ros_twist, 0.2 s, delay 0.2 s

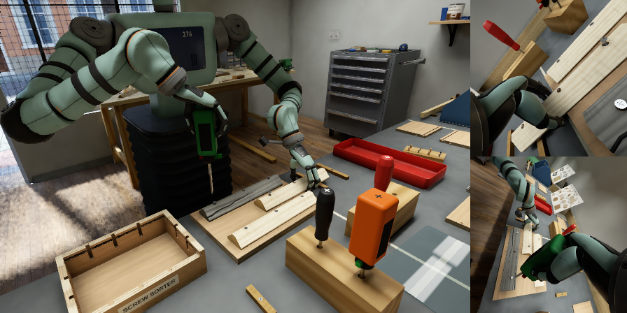R 422 -113 1043, -7 4 -100, 54 84 0, 36, tips 20 16 104, 17 65 105, 3 65 105. L 475 156 826, 0 -1 -100, -100 -2 0, 45, tips 12 -10 105, 18 -67 106, 3 -67 105. Base. Camera 933 -387 1251, -75 51 -43, 58 81 -5

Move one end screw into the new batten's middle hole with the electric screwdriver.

right_twist: {linear: {x: 0.006, y: -0.193, z: 0.056}, angular: {x: 0.00, y: 0.00, z: 0.00}}
right_gripper: {position: 0.021}
right_thumb: {thumb_x: 0.000, thumb_y: 0.000, thumb_z: 0.000}
right_index: {index_x: 0.000, index_y: 0.000, index_z: 0.000}
right_middle: {middle_x: 0.000, middle_y: 0.000, middle_z: 0.000}
left_twist: {linear: {x: -0.001, y: 0.000, z: 0.004}, angular: {x: 0.00, y: 0.00, z: 0.00}}
left_gripper: {position: 0.049}
left_thumb: {thumb_x: 0.000, thumb_y: 0.008, thumb_z: 0.000}
left_index: {index_x: 0.000, index_y: -0.008, index_z: 0.000}
left_middle: {middle_x: 0.000, middle_y: -0.007, middle_z: 0.000}
cmd_vel: {linear: {x: 0.000, y: 0.000}, angular: {z: 0.00}}
